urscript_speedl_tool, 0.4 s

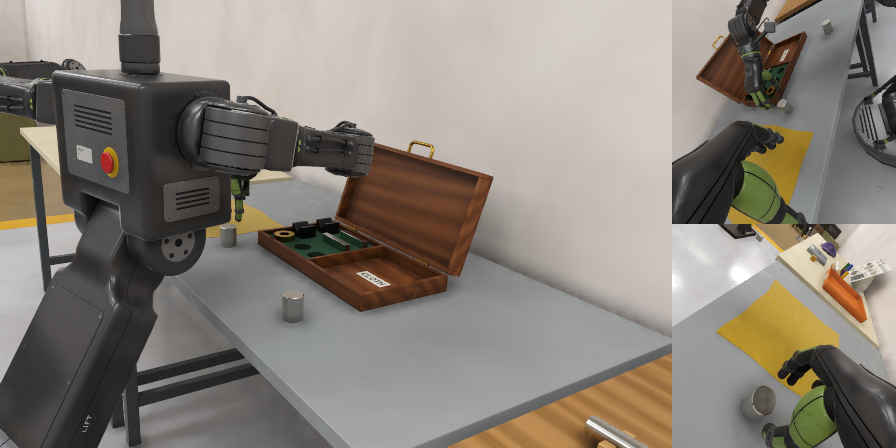R -236 437 1489, 0 100 0, -55 0 84, 56, tips 15 12 124, 24 83 125, 6 83 125, -10 40 66, -22 39 59. L -544 330 1550, 1 100 -1, -98 1 22, 96, tips 15 12 123, 21 -106 124, 4 -106 125, -13 -107 122, -28 -104 102. Base. Camera 522, 1 29 96, 100 -4 0

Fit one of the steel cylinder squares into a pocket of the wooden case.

speedl(in_tool([0.030, 0.005, 0.072, 0.00, 0.00, 0.00]), a=5) # right
rq_move(106) # right
set_thumb([0.000, 0.000, 0.000]) # right
set_index([0.000, 0.000, 0.000]) # right
set_middle([0.000, 0.000, 0.000]) # right
set_ring([0.000, 0.000, 0.000]) # right
set_little([0.000, 0.000, 0.000]) # right
speedl(in_tool([0.000, 0.001, 0.000, 0.00, 0.00, 0.00]), a=5) # left
rq_move(0) # left
set_thumb([0.000, 0.000, 0.000]) # left
set_index([0.000, 0.000, 0.000]) # left
set_middle([0.000, 0.000, 0.000]) # left
set_ring([0.000, 0.000, 0.000]) # left
set_little([0.000, 0.000, 0.000]) # left
set_base([0.000, 0.000, 0.000])
